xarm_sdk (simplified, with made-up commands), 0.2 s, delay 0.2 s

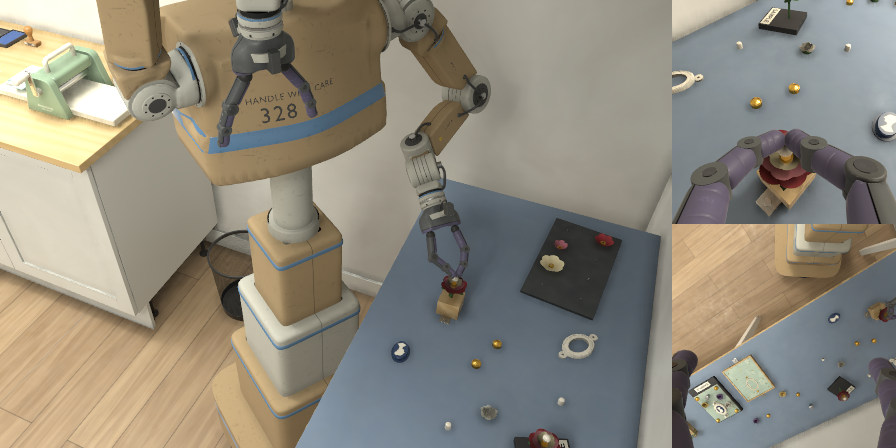R 299 -175 608, 0 0 -100, 0 100 0, 126, tips 0 -74 146, 0 74 147. L 356 212 123, 80 -17 -57, -21 -98 0, 0, tips 0 9 146, 0 -7 147. Base. Camera 1043 -509 1148, -63 38 -68, 52 85 0
right.set_servo_cartesian([298.7, -175.0, 607.9, 180.0, -0.1, 180.0])
right.set_gripper_position(850)
right.move_thumb(0.0, -74.4, 146.1)
right.move_index(0.0, 73.6, 146.7)
left.set_servo_cartesian([356.2, 211.8, 122.6, -179.8, -55.1, -12.0])
left.set_gripper_position(0)
left.move_thumb(0.0, 8.8, 146.2)
left.move_index(0.0, -6.8, 147.3)
base.move(0.0, 0.0, 0.0)

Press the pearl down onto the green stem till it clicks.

right.set_servo_cartesian([298.8, -175.0, 607.9, 179.9, -0.1, 180.0])
left.set_servo_cartesian([356.4, 212.2, 117.7, -179.8, -55.1, -12.0])
left.move_thumb(0.0, -10.2, 137.3)
left.move_index(0.0, 20.5, 132.1)
base.move(0.1, 0.0, 0.0)
